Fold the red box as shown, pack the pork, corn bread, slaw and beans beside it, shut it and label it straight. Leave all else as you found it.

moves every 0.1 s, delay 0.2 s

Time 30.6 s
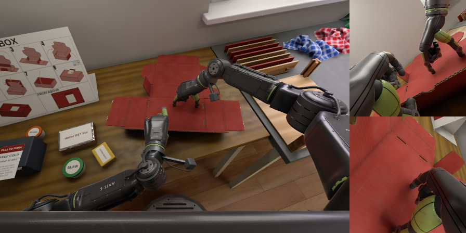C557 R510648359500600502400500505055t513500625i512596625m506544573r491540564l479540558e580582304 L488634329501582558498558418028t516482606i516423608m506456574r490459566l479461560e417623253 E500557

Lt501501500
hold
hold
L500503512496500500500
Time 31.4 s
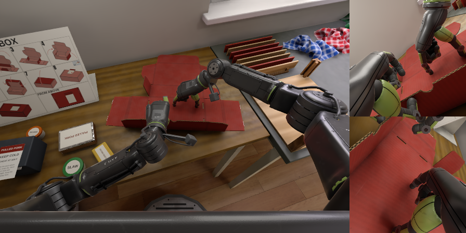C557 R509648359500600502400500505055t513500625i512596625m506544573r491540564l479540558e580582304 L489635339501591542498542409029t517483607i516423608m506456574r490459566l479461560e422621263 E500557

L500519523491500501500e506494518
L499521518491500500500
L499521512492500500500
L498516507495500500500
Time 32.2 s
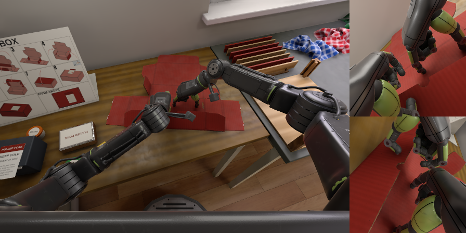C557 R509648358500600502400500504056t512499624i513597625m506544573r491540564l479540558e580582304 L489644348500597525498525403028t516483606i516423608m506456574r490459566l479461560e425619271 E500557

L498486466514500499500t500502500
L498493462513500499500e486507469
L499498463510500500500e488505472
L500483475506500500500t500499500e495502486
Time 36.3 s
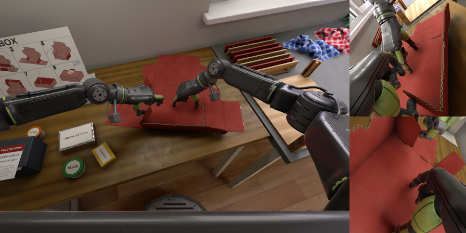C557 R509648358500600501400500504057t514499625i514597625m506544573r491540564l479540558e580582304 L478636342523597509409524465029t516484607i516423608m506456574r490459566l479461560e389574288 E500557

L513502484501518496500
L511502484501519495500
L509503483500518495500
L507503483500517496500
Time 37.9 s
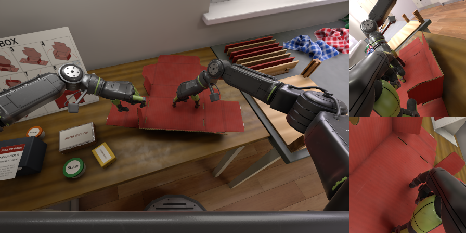C557 R510648358500600501400500504057t514499625i514597625m506544573r491540564l479540558e580583304 L459627340532595500405532499030t516484607i516423608m506456574r490459566l479461560e383575280 E500557

L459508520499498512500
L460509520500498512500
L467517517500499510500
L480531511500499507500
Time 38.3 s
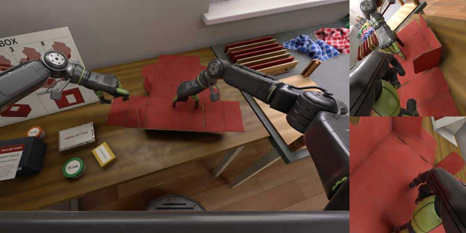C557 R510648358500600501400500504057t514499625i514597625m506544573r491540564l479540558e580583304 L440629348516599500401516496030t516484607i516423608m506456574r490459566l479461560e384571283 E500557

L492542505500499504500e512514508
L498546501e513517507
L500540500
L501529500
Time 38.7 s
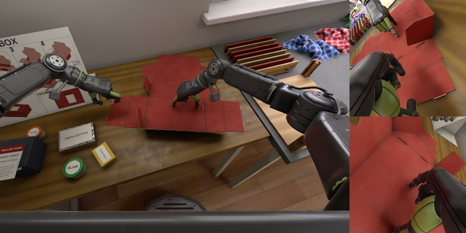C557 R510648358500600501400500504057t514499625i514597625m506544573r491540564l479540558e580582304 L431644352507600500400507494030t516484607i516423608m506456574r490459566l479461560e389576286 E500557

L501515500
L501506499
hold
hold
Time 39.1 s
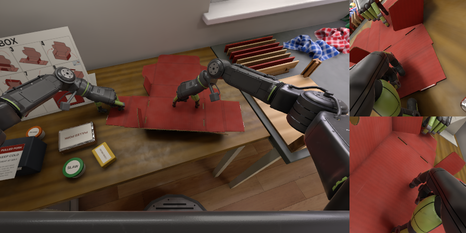C557 R510648358500600501400500504057t513499625i513597625m506544573r491540564l479540558e580582304 L431653353507600501400507494029t516483607i516423608m506456575r490459566l479461560e392580288 E500557

L506503500499501500500
L511501500
L514501499i500499500
L512500499500501498500
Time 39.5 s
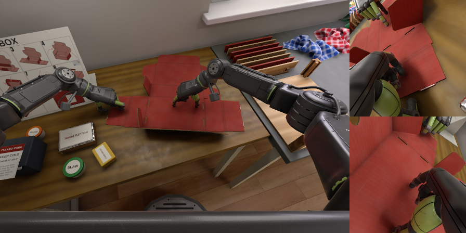C557 R510648358500600501400500504057t513499625i513597625m506544573r491540564l479540558e580583304 L432653353506600500400506494029t516484607i516423608m506456575r490459566l479461560e392580288 E500557

L507498499500501494500
L505495499501500488500t500499500
L504492498501500485500
L504489498500500486500
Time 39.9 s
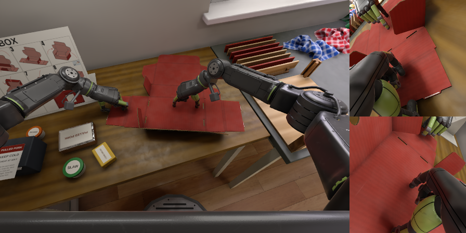C557 R510648358500600501400500504057t514498624i514596625m506544573r491540564l479540558e581582304 L435653353512599501401512495032t516486607i516422608m506456575r490459566l479461560e393582287 E500557

L507485499500500489500t501497499
L509481499500501493500
L513479499500501496500t500496498
L516479499t500495498e494491499
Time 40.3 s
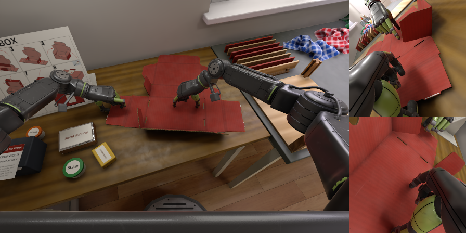C557 R510648358500600501400500504057t514498624i514596625m506544573r491540564l479540558e581583303 L436648353528596502404528494033t516487608i516422608m506456575r490459566l479461560e392583285 E500557

L520479498
L522481498t499495498
L518489498t499495498
hold
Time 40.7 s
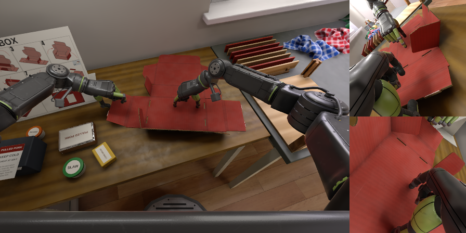C557 R510648358499600501400499504057t514497624i514594625m506544573r491540564l479540558e581583303 L440639353530595502405530495031t517485607i516422608m506456575r490459566l479461560e389579285 E500557

hold
Lt498499500
Lt498500500
L505503500t498501500
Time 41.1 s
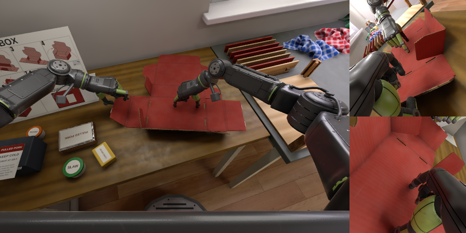C557 R510648358499600502400499504057t514497624i514594625m506544573r491540564l479540558e581583304 L442637353530595502405530495027t517481606i516422608m506456575r490459566l479461560e389579285 E500557

L502505499500500500500t498501500
L498508498500500501500t498501500
L489514499499500501500t498501500
L482521500499500502500t499501500
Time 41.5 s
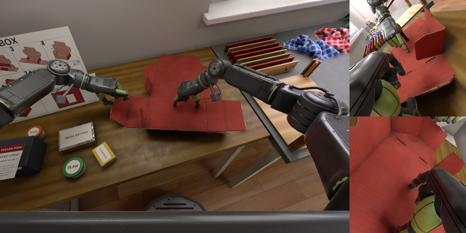C557 R510648358499600502400499504057t514497624i514594625m506544573r491540564l479540558e581583304 L441638352529596502405529494028t516482606i516422608m506456575r490459566l479461560e389579285 E500557

L483525501500500502500
L489526500500500502500t501501501
L500519499t501501500
L511507499t501501500
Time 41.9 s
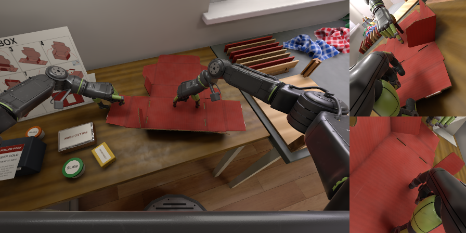C557 R510648358499600501400499504057t514498624i514594625m506544573r491540564l479540558e581582303 L434648352527596501404527494029t514483607i516422608m506456575r490459566l479461560e391583285 E500557

L516500499e501498502
L517496499
L515488499500500501500
L513479499500500502500
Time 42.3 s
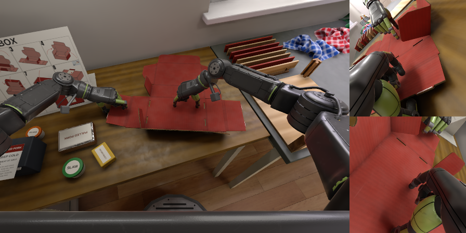C557 R510648358499600501400499504057t514498624i514594625m506544573r491540564l479540558e581583303 L439651352526597501404526494030t516484607i516422608m506456575r490459566l479461560e392583286 E500557

L512469499
L515463499
L521461499
L527462498e496483504
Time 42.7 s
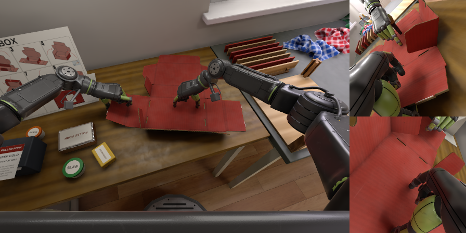C557 R510648358499600501400499504057t514498624i514594625m506544573r491540564l479540558e581583303 L445641352524597501403524494030t516484607i516422608m506456575r490459566l479461560e389578285 E500557

L531466498
L536471498
L542478498
L545483498t501499500
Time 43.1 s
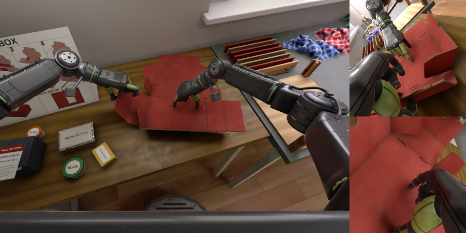C557 R510648358499600501400499504057t514498624i514595625m506544573r491540564l479540558e581583303 L457626351524597501403524494030t516484607i516422608m506456575r490459566l479461560e389573288 E500557

L547490497e517497517
L545497497e519498517
L514500499
L475500501
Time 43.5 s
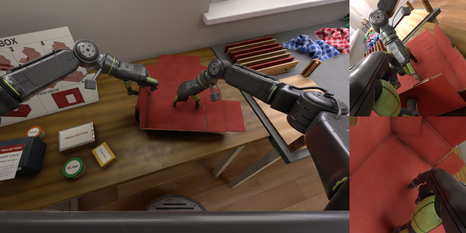C557 R510648358499600501400499504057t514498624i514595625m506544573r491540564l479540558e580583303 L476620350524597501403524494030t516484607i516422608m506456575r490459566l479461560e396571295 E500557

L452505502
L449512502
L453520502t499500500e488505486
L458527502t499501500e492506489
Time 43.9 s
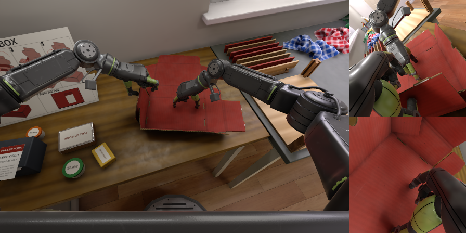C557 R510648358499600501400499504056t514498624i514595625m506544573r491540564l479540558e580583303 L466622351524597502403524494029t517483607i516422608m506456575r490459566l479461560e390573289 E500557

L465533502
L471534501
R502506496 L475512501
R502498496 L477484501
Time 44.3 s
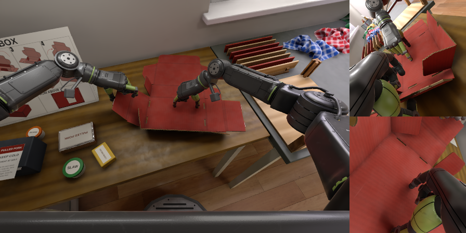C557 R510648358499600501400499504056t514498624i514595625m506544573r491540564l479540558e580583303 L449634351524597501403524494030t516484607i516422608m506456575r490459566l479461560e388577285 E500557

R501488496 L485463501
R501477497t501499500i501500500m500500502r499500502l500500501 L495456498e490479498
R501479498t500499500 L501467497
L502486498
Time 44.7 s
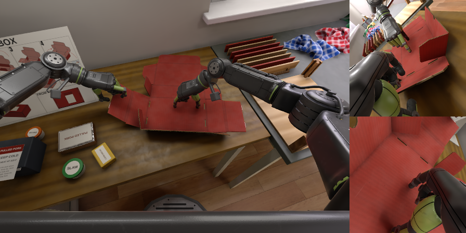C557 R510645356502600500400502504056t515499625i515595625m506544573r491540564l479540558e583580303 L441626351525597501403525494030t516484607i516422608m506456575r490459566l479461560e384571282 E500557

Rl500499501
hold
hold
hold
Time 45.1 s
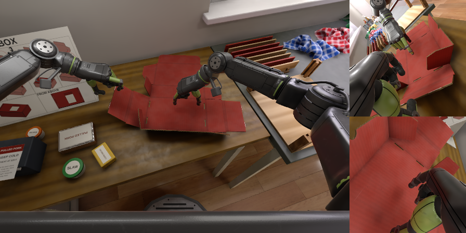C557 R510641356503600500400503504057t515498625i515596625m506544574r490540566l478539559e583579304 L441621351524597501403524494030t516484607i516422608m506456575r490459566l479461560e384569282 E500557

hold
L502498497
L502498497
hold
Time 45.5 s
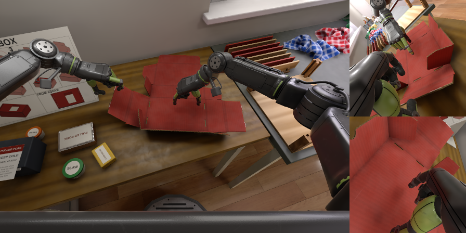C557 R510641356503600500400503504057t515498625i515596625m506544574r490540566l478539560e583579303 L441621351524597501403524494030t516484607i516422608m506456575r490459566l479461560e384569282 E500557

hold
R519499509503505502500t500506499i500491496 L519498499500501503500t500505507i499492511
R538499520507510504500t501510494i500487489 L538497499500502506500t500511515i499485518
R548500525509513505500t500511490i500485483e527500486 L547496499500502508500t501517516
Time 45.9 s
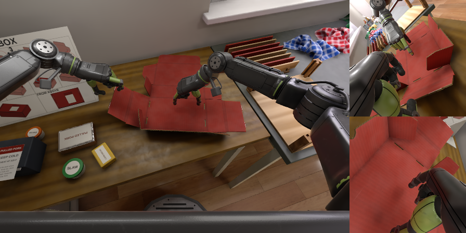C557 R513641358502600502400502506055t515499625i515594625m506544574r490540566l478539560e585579303 L444621351523597501403523494032t516485608i516420610m506456575r490459566l479461560e385569283 E500557

R547500524509513504500t501512483i501492488 L546497499500501508500t499512510
R544499524509512504500t500505491i501497493 L544497499500502507500t501506503i500497501
R542500524509512504500t500505492i500499498 L542498499500502506500t500502501e523494523
R543500523509513504500t499502499i500498499m500500499r500500499 L542498499500502506500e526492524
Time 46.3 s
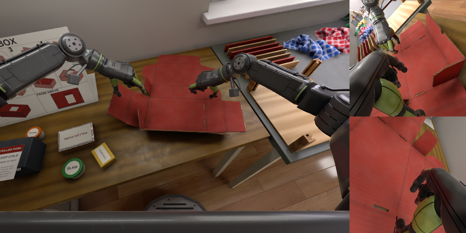C557 R532641370497599515403493525033t516514610i516579609m506544574r490540566l478539560e595579296 L462620351511599500401511497055t516501624i515406626m506456575r490459566l479461560e391568292 E500557

R540499522509512504500t500508499i501493499m500500497r500501498l501501498 L543498499500502507500t498502500
R525499513506507502500t500502499i500498499m500500499r501500500l501500500 L543501499500501507500t499501500
R509500503t501500498i500502500m500500501r500500501 L541505499501501506500
Rt500497498r500500501 L536515498501501504500
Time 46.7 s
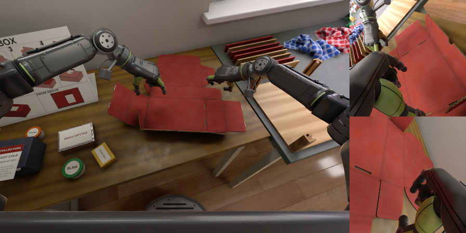C557 R548641379495596527409484538025t516519609i517574607m506544572r490540565l479539559e600581291 L481620351501600499400501500057t515502624i515404625m506456575r490459566l479461560e404565302 E500557

R498498499500500500500 L530524498
L521532498500500500500e523515506
L514537498e518517502
L507539498
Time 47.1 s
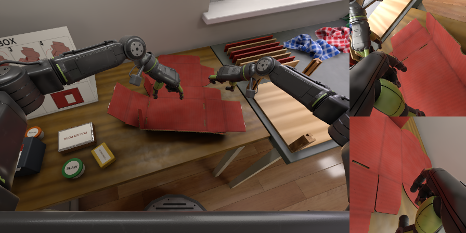C557 R548642379495596527409484539030t516516607i516578608m506544574r490540566l479539560e600581291 L494630351497600500400497501057t515503625i515404625m506456575r490459566l479461560e415569306 E500557

L502539498
L499527499
L499515499
L499509499
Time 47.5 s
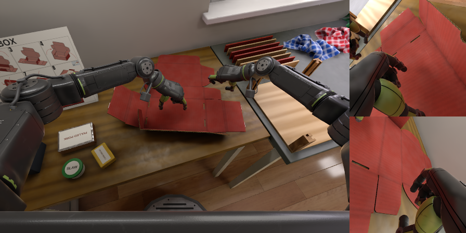C557 R548642379495596527409484539030t516516607i516578608m506544574r490540566l479539560e600581291 L496646350497600499400497501057t515503625i515404625m506456575r490459566l479461560e420578305 E500557

L499509499
L500509499
L499512498
L498513498
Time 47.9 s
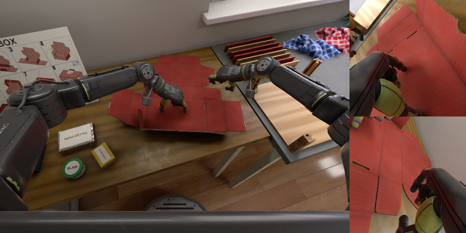C557 R548641380495596527409484539030t516516607i516578608m506544574r490540566l479539560e600582292 L497649351499600500400499501058t515503625i515404625m506456575r490459566l479461560e421580305 E500557

hold
Lt500499500
Li501500500
hold
Lt499498500
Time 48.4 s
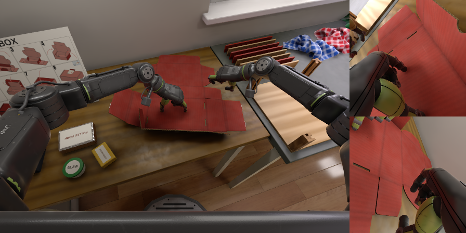C557 R548642380495596527409484539030t516516607i516578608m506544574r490540566l479539560e600582292 L497649352500600500400500501058t516503624i515404625m506456575r490459566l479461560e421581306 E500557

hold
R499500501
hold
R499499500
Lt498497501
Li499501501
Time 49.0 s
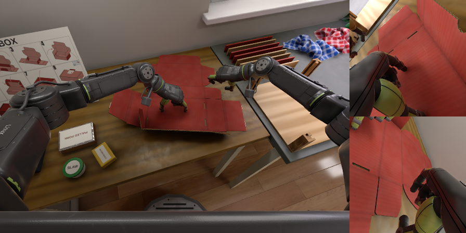C557 R548642380495596527409484539030t516516607i516578608m506544574r490540566l479539560e599582293 L497649352500600500400500501058t516503624i515404625m506456575r490459566l479461560e421581306 E500557

R501507499
R503520498 Lt498497500
R502528498
R501526499 Lt500491501i501509501m500500498r500500498l500500499
R500517500 Lt500482501i501518501m500500497r500500497l500500497
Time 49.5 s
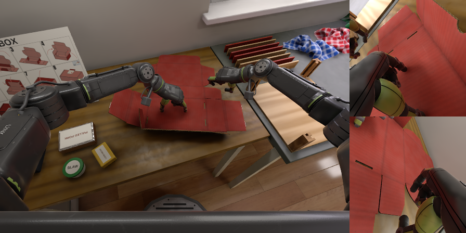C557 R549647380495596527409484539030t516516607i516578608m506544574r490540566l479539560e597586292 L497649352500600500400500501058t515503624i515404626m506456575r490459566l479461560e422581306 E500557

R500507500 Lt500478501i501521501m500500497l501500497
Lt500481501i501519501m500500497r500500497
Lt501487501i501514501m500500497r500500497l501499498
Lt501494501i501508501m500500497l501500498
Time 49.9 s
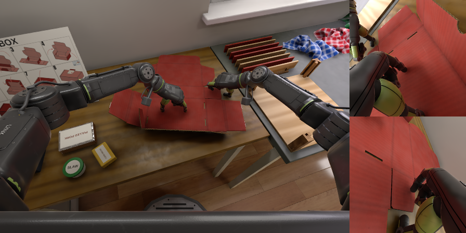C557 R549652381495596527409484539029t515517606i516578608m506544574r490540566l479539560e595587293 L497649353500600501400500501052t514498625i514407626m506456572r490460563l479460557e422580307 E500557

R497505501t501498501 Lt501499500i501504500m500500497r500500497l500500498
R490502502 Lt501501500i501502500m500500497l500500498
R486501502 Lt501502500i501501500r500499498
R486501501 Lt500503500i500500501m500499500r500499500
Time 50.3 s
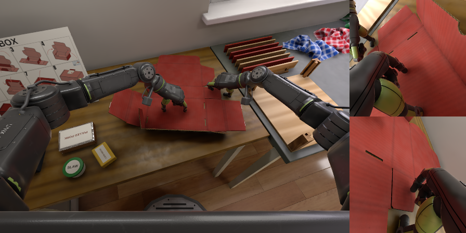C557 R548652381496596527409485539030t516516607i516578608m506544574r490540566l479539560e595587294 L497649353499600501400499501049t515496625i515408626m506456568r490460560l479460555e422580307 E500557

R490500499501499504500e499502499 Lt500503500i500499500m500500502r500499502l500500502
R492497498504497509500 Lt500504500m500500503
R494495498505497512500t503502499 Li500498499m500501503r500500503l500500503
R495492497506497513500 Li500497500m500500503
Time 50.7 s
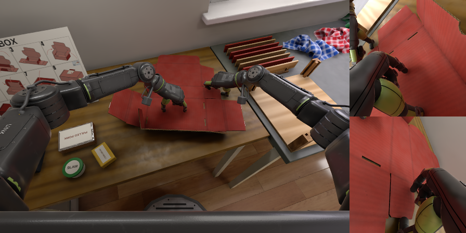C557 R544651381492596528409481538032t514514608i516578608m506544574r490540566l479539560e594588293 L497649352500600500400500501050t516497625i515409626m506456568r490459560l479460555e421580306 E500557

R494488497505497512500t504503499 Lt499503499r500501502l500501502
R492483498504498508500t505503498 Lm500500502
R488481499502499505500t505504498 Lt499503499
R485481499t505504498 Lr499500501
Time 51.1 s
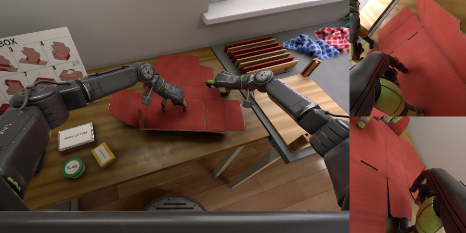C557 R544647380476591535412464532032t514514608i516578608m506544574r490540566l479539560e595592289 L497649352500600500400500501050t516498625i515409626m506456571r491459563l478461557e421580306 E500557

R483481499
R480482499 Li500496499
R476484499 Lm500500501l501500501
R474486500e498492507 Lt499502500
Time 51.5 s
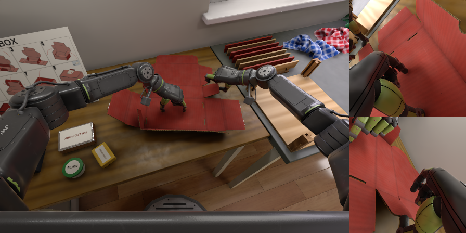C557 R540639381473589536413462531029t515517607i516578608m506544574r490540566l479539560e597589290 L497649352500600500400500501051t516499625i515410626m506457572r490460564l478461558e421581306 E500557

R472490500e496493508
R473490501t502499500
R473496500t500499500
R474503501t500498500
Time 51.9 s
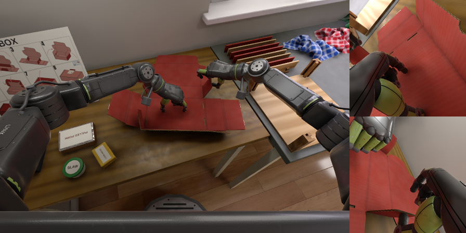C557 R530633381473589536413461531028t519518606i516578608m506544574r490540566l479539560e596587293 L497649352500600500400500501051t516499625i515409626m506457573r490460564l479461559e422580306 E500557

R475511501500500499500t499498500
R476515501t498498500
R479518501499501498500
R483522501498501496500t498499500
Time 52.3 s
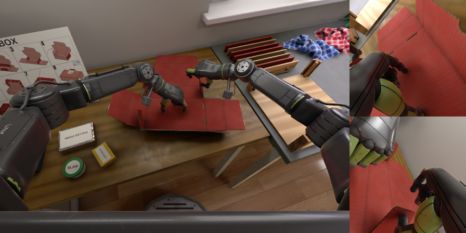C557 R518636381473590535413462531029t518517607i516578608m506544574r490540566l479539560e589589296 L497649352500600500400500501051t516499625i515409626m506457573r490460564l479461559e422580306 E500557

R487522502498501496500
R491522501499501496500t499499500e485502506
R496517500499501497500
R499507500
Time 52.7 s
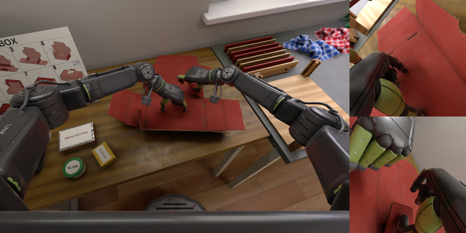C557 R512645382478592533412467533030t516516607i516578608m506544574r490540566l479539560e582590298 L497649352500600500400500501051t516499625i515409625m506457573r490460564l479461559e422580306 E500557

hold
hold
R506491499501499502500
R513480499502499504500
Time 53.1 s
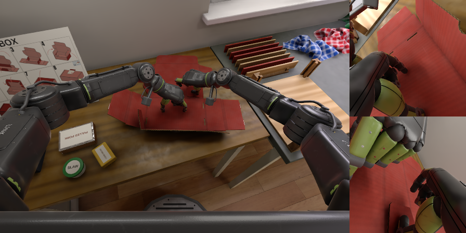C557 R511648382481592533411469534030t516516607i516578608m506544574r490540566l479539560e581590300 L497649352500600500400500501051t516499625i515409625m506457573r490460564l479461559e422581306 E500557

R522475499502499505500
R527478497502499504500
R531486497502499503500t500501500
R532494498501499503500
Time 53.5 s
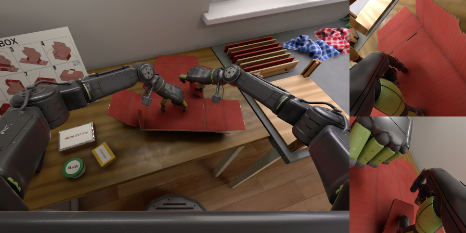C557 R518640381476591535412464532031t516515607i516578608m506544574r490540566l479539560e590589295 L497649352500600500400500501051t517499625i515409625m506457573r490460564l479461559e422580306 E500557

R531504499
R527506498
R519491491e519492491
R511473484499501500500e529481489
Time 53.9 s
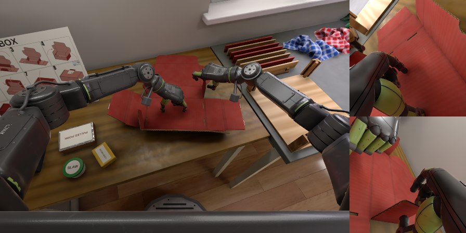C557 R531638381472589536413461531030t516516607i516578608m506544573r490540566l479539560e595590291 L497649352500600500400500501051t516499625i515409625m506457573r490460564l479461559e422580306 E500557

R507470478499507501500
R504481474499513502500
R501491477499514503500
R500498482499512503500
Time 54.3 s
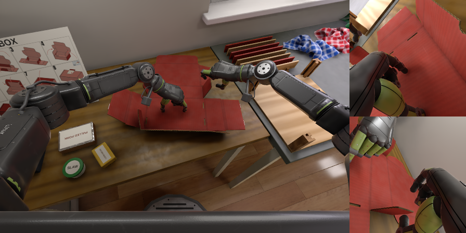C557 R536629373475589537416461537030t516516607i516578608m506544574r490540566l479539560e609582284 L497649352500600500400500501051t517499625i515409625m506457573r490460564l479461559e422580306 E500557

R499501483499511503500e512494488
R498500483499511504500e509506484
R497500482498511504500
R499500483499511503500
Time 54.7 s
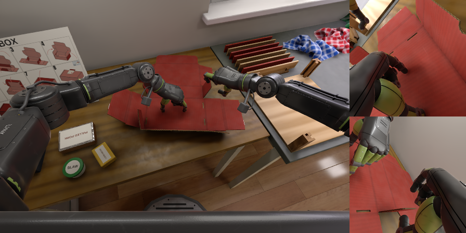C557 R536628365477589541426457552030t516516607i516578608m506544574r490540566l479539560e615579278 L497649352500600500400500501051t516499625i515409625m506457573r490460564l479461559e422580306 E500557

R500500481499514503500
R500500478499516504500
R500500477499517504500
R500500477499517503500
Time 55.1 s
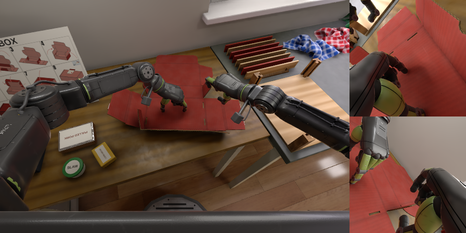C557 R536628356480588543440455565030t516516607i516578608m506544574r490540566l479539560e614592265 L497649352500600500400500501051t516499625i515409625m506457573r490460564l479461559e421580306 E500557

R499500477499516503500
R499501477499516504500
R499501477499516504500
R499501475499516503500
